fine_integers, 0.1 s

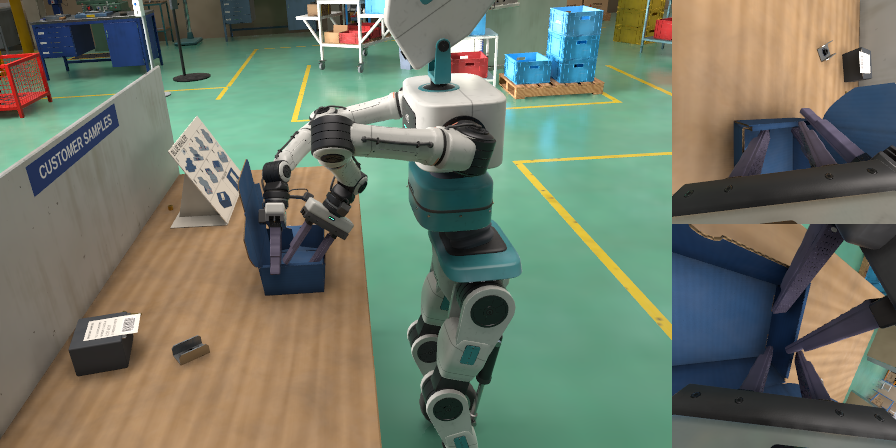R 509 125 70, 7 57 -82, -3 82 57, 41. L 452 115 79, 60 19 -78, 77 13 63, 54. Base. Camera 370 1442 820, -2 -90 -43, -100 5 -6
50856,12473,7005,-104,29293,9126,4106,45169,11508,7914,16872,20557,7904,5401,0,0,0

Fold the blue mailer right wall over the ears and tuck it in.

50978,12582,6897,-114,29313,9145,4106,44805,11909,6405,17421,20810,7532,5203,18,11,2
